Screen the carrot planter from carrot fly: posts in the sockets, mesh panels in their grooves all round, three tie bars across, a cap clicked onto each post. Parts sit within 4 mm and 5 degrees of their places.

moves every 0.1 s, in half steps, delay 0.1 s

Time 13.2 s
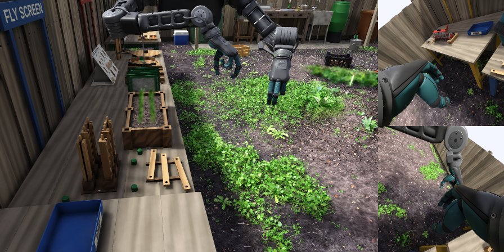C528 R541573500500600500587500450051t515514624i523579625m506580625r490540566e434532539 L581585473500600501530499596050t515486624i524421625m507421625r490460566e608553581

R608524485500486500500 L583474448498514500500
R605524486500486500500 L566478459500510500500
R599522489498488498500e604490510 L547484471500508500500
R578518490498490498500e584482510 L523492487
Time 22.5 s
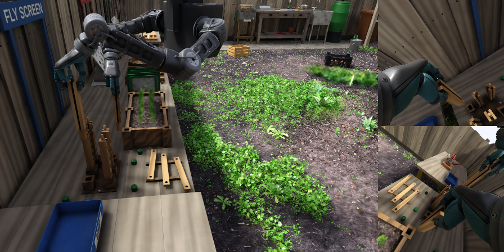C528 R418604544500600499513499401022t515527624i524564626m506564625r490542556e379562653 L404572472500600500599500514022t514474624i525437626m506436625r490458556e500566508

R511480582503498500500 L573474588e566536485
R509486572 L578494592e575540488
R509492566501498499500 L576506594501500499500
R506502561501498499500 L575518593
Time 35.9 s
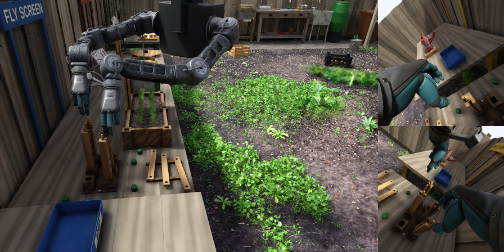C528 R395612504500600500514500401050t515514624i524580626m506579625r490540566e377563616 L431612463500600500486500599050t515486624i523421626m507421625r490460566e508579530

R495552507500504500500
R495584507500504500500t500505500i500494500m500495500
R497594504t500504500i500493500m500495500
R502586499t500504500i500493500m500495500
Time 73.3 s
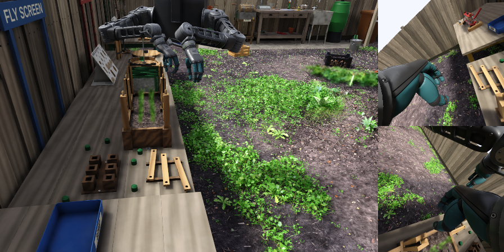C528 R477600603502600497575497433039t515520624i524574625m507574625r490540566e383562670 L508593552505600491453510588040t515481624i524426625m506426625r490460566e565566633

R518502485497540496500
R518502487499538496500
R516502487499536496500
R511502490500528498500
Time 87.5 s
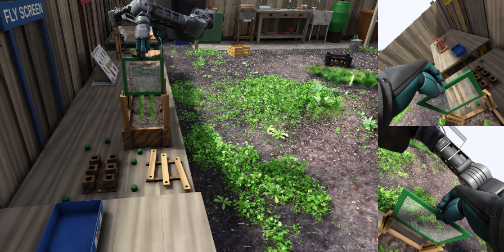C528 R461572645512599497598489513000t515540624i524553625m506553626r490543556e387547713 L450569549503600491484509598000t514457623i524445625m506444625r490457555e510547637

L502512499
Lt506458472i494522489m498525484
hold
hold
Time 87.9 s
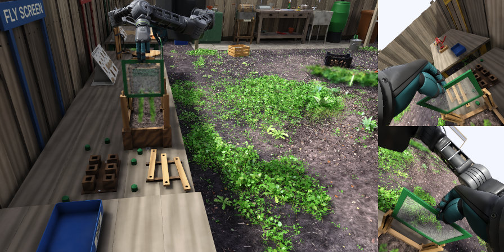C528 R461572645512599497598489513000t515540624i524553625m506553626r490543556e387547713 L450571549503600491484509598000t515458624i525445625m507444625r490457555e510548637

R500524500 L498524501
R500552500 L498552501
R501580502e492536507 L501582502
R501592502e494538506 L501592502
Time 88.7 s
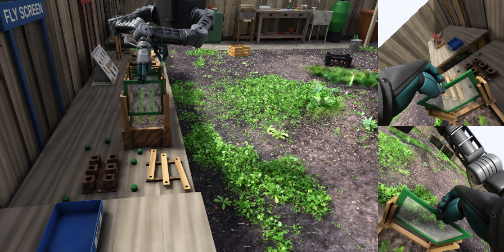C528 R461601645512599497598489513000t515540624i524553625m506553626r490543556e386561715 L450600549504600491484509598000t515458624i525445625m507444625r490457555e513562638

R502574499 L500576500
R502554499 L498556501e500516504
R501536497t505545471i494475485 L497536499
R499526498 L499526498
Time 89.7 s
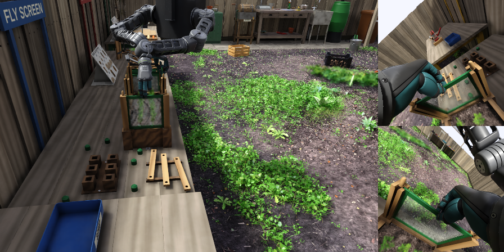C528 R461615645511599497598489513000t515540624i523553625m506553626r490543556e388568716 L449613549503600491484510598000t515458624i525445625m507444625r490457555e513567639

Rt499500500i500499500m500499500 L499504503t500501500i500501500m500501500
R499498503t500498500i500502500m500502500 Lt500502500i500498500m499498500
R498494501t500496500i501504500m500504500 L499498503t499503500i500495500m498496500
R498474501t500491499i500511500m500511499r500499502e497482495 L499476503t500511500i500489500m499489500r500501502
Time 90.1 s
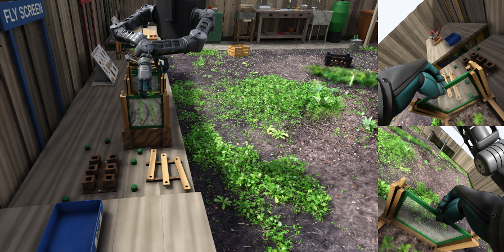C528 R461614645511599497598489513004t514537625i523556625m506555626r490543556e387568716 L449614549503600491484509598004t515461624i525442625m507442625r490457555e512567639

R500450500t501479499i500523500m500521499r500498506e492472498 L501450502t500523499i499478499m500478499r500501505
R500440504500506500500t501483499i500516500m500517499r500497507e483470502 L501440506500506500500t500519500i499485500m500484500r500501505
R497450511502514499500t500490500m500510500r500498506e473474510 L506452515502514499500t500511500i499493500m500493500r500501505
R496468518503526501500t500498500r500499504e463482520 L508472527504524498500r500501505
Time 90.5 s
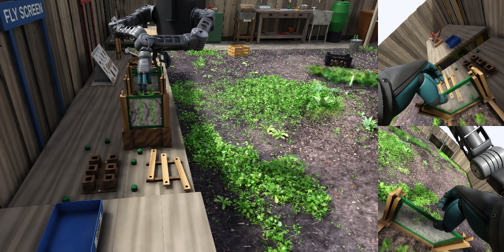C528 R461604646512599497599489509041t515519624i523574625m506574625r490540563e384563716 L450604551503600491488509599041t515481624i524425625m507424625r490458561e516565638

R495484523504534503500r500500503e456488528 L510490535504532498500r500501504
R494490526503538501500e454490532 L509498543504538498500t500499500r500501504
R493490529503538501500e455484531 L511500546504540498500r500501502
R493490529503540501500e456480533 L511498546504542498500
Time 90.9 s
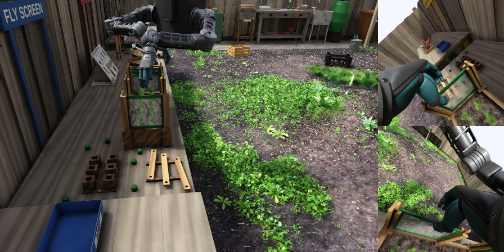C528 R460601651509599496598490484041t515519624i523574625m506575626r490540566e375560722 L452602559503600492513507599039t515480624i524426625m507426625r490459566e529567637

R493490529503540501500e462478530 L511500546504542498500
R492490527503540501500e465472528 L513498545504542498500
R492492527503540501500e466470530 L511500546504540500500
R492488527503540501500e470466528 L510498544504540500500
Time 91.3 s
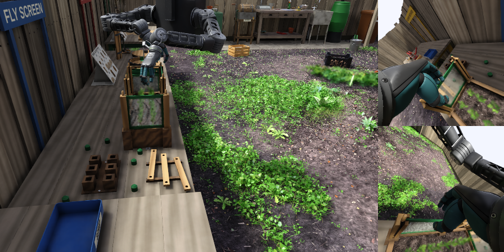C528 R458599656507600496590492458040t515519624i523574625m506575626r490540566e368554728 L454602568502600494540505591039t515480624i524426625m507426625r490460566e542568638

R493490529503540501500e475466525 L510500544504540498500
R493490529503540501500 L510500544504542498500
R493490529503542501500 L513498545504542500500
R492490527503542501500 L513498545504542500500
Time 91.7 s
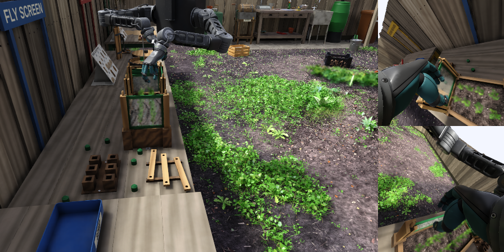C528 R457597662505600496575493435040t515519624i523574625m506575626r490540566e363548733 L456602577501600495565503576039t515480624i524426625m507426625r490460566e551568640

R492490527501540502500 L510498544504540500500
R492488527501540502500 L510500544504540500500
R493490524501538502500 L510498544503540501500
R494492519500530500500 L513500545502542499500
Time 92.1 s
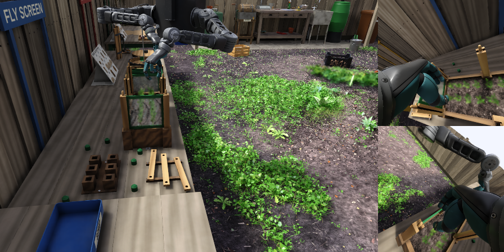C528 R455595667503600495555494417040t515519624i523574625m506575626r490540566e362545735 L458601586500600497583501555039t515480624i524426625m507426625r490460566e557568642

R496494514500522500500e499486503 L511498546503542501500
R498496508500512500500e500490500 L510498544503540501500e522496506
L510500544504540500500
L512496543503542501500
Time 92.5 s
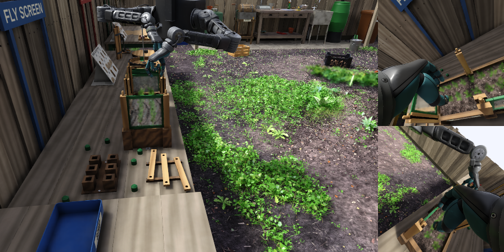C528 R455594669503600495546494411040t515519624i523574625m506575626r490540566e361544736 L460601595500600499596501530039t515480624i524426625m507426625r490460566e562567643

L511502546503542501500
L511500546503540501500
L511498546503540501500
L510498544503542501500
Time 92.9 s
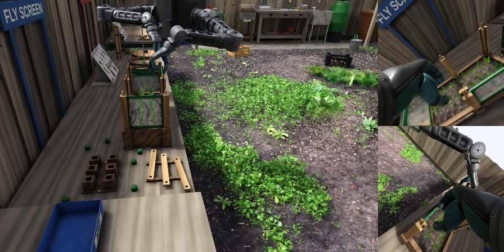C528 R455594669503600495546494411040t515519624i523574625m506575626r490540566e361544736 L463601604499600500600501501039t515480624i524426625m507426625r490460566e565567644

L510500544503542501500
L510500544503542501500
L511498546503540501500
L511498546503540501500
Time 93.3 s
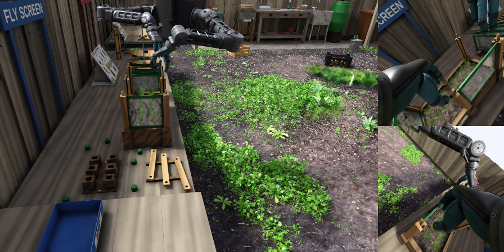C528 R455594669502600495546494411040t515519624i523574625m506575626r490540566e361544735 L465601614498600502596502473039t515480624i524426625m507426625r490460566e565568645

L511500546501540502500
L510500544502542504500
L510498544502542504500
L510498544503542501500e494498497
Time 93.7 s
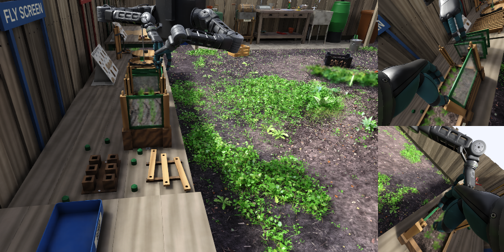C528 R455594669502600495546494411040t515519624i523574625m506575626r490540566e361544735 L467600623497600504584505447039t515480624i524426625m507426625r490460566e565569645

L510498544501540502500
L510498544501540502500
L511500546502540504500
L510500544502540504500
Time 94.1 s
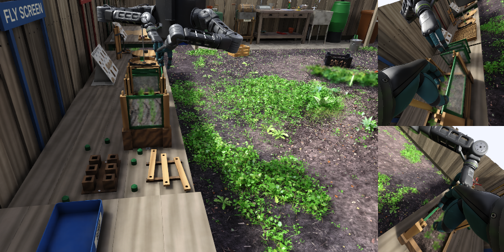C528 R455594669502600495546494411040t515519624i523574625m506575626r490540566e361544735 L469600632497600505566506425039t515480624i524426625m507426625r490460566e563569645

L511498542502538504500
L507498535501532502500
L504500525501522502500
L502500512
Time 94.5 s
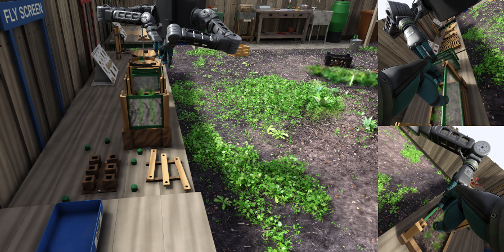C528 R455594669502600495546494411040t515519624i523574625m506575626r490540566e361544735 L471600639496600507548508413039t515480624i524426625m507426625r490460566e562571644

L502500504502504499500
hold
hold
hold
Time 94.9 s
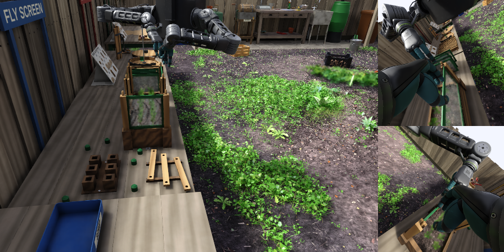C528 R455594669502600495546494411040t515519624i523574625m506575626r490540566e361544735 L471600640496600508546508412039t515480624i524426625m507426625r490460566e561571644

B497498498
B491492491
B481484480
B470474468
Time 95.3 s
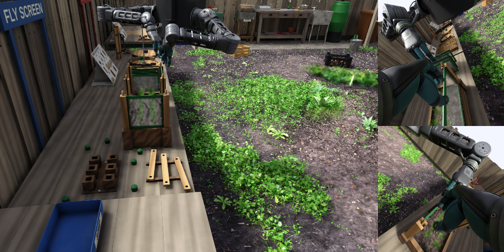C528 R452594673502600495544494410040t515519624i523574625m506575626r490540566e360544743 L468600643497600508544508411039t515480624i524426625m507426625r490460566e558571647

B462466459
B456458453
B454453448
B453450446
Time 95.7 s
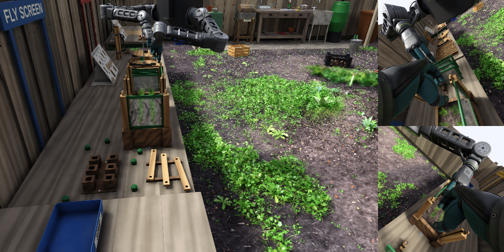C528 R438594701502600495533494406040t515519624i523574625m506575626r490540566e356544781 L450600669498600508533508406039t515480624i524426625m507426625r490460566e540571661

B456449446
B460450449
B467454455
B473461462
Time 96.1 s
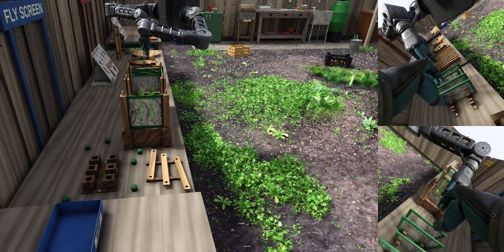C528 R423594734501600495519494402040t515519624i523574625m506575626r490540566e353544824 L430600701499600509519509402039t515480624i524426625m507426625r490460566e518571679

B481471472
B489482482
hold
hold
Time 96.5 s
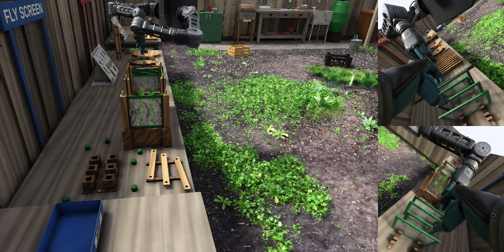C528 R417594748501600494513494401040t515519624i523574625m506575626r490540566e353544842 L423600715499600508513508401039t515480624i524426625m507426625r490460566e509571687

hold
hold
hold
hold
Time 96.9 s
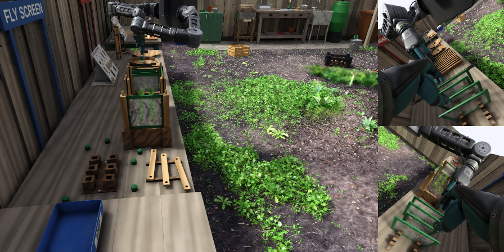C528 R418594747501600494513494401040t515519624i523574625m506575626r490540566e353544841 L423600713499600508513508401039t515480624i524426625m507426625r490460566e510571687

hold
hold
hold
R499526499500502500500t500505500i500496500m500494499 L499522499t500496500i500504500m500505500
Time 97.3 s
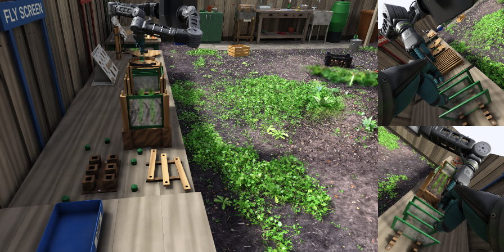C528 R418594747501600494513494401040t515519624i523574625m506575626r490540566e353544841 L423600713499600508513508401039t515480624i524426625m507426625r490460566e510571687

R497554497500504500500 L497546497
R499586499i500496500 L497574500t500496500i500504500m500505500
R500600500t500503500i500496500m500496500 L499588501t500497500i500504500m500505500
R500612500t500503500i500496500m500496500e504562501 L499600501499500501500t500497500i500504500m500505500
